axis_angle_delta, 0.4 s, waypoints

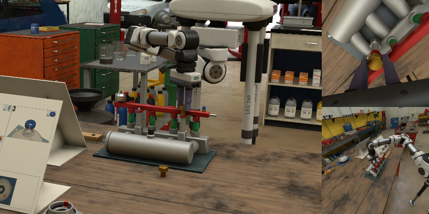R 705 14 175, 0 0 -100, -58 -81 0, 27. Base. Camera 2263 426 575, -92 -29 -24, -31 95 4

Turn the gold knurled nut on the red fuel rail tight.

position: 0.1 0.0 0.0; rotation: -0.01 -0.01 -1.00 51.6; gripper: 0.0
base: 0.0 0.0 0.0
